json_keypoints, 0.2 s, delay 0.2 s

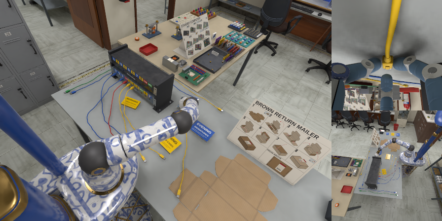R 742 104 19, 42 49 -76, -43 85 31, 20, tips 0 -17 145, 16 10 146, -16 9 146. Base. Camera -3 -323 944, 51 39 -77, 68 -73 8
{"arm": {"points": [691.7, 44.8, 110.3, 750.3, 87.2, 12.5, 733.1, 121.1, 25.0], "thumb": [0.0, -17.3, 145.5], "index": [15.6, 9.7, 146.1], "middle": [-15.9, 9.1, 146.4]}, "base": [0.0, 0.0, 0.000]}

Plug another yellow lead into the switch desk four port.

{"arm": {"points": [690.8, 45.5, 107.2, 747.8, 90.4, 10.1, 733.2, 119.3, 20.9], "thumb": [0.0, -17.5, 146.7], "index": [15.9, 9.3, 146.3], "middle": [-9.8, 6.0, 146.6]}, "base": [0.2, 0.0, 0.000]}
